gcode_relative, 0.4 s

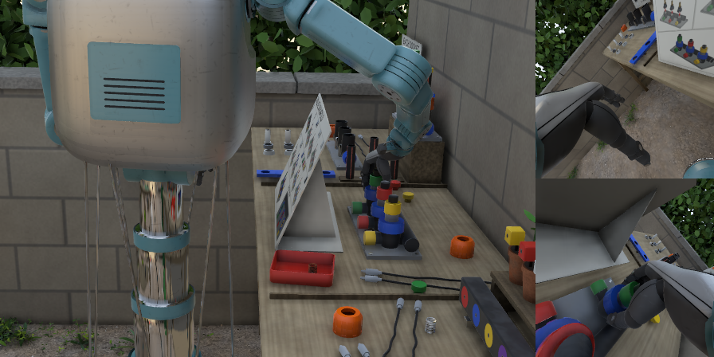R 294 -478 74, 0 0 -100, 83 55 0, 53, tips 15 12 125, 22 81 126, 4 80 126. L 282 -35 94, 0 0 -100, -100 0 0, 96, tips 15 12 123, 21 -106 124, 4 -106 125. Base. Camera -1495 -416 670, 94 11 -31, 13 -99 2

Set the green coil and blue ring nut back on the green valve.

T1 G91 G1 X0.1 Y0.3 Z-0.3 A0.0 B0.0 C12.0 S59.9
T1 M100 (thumb) -0.3 -7.9 0.2
T1 M100 (index) 0.6 6.1 0.2
T1 M100 (middle) 0.0 5.3 0.3
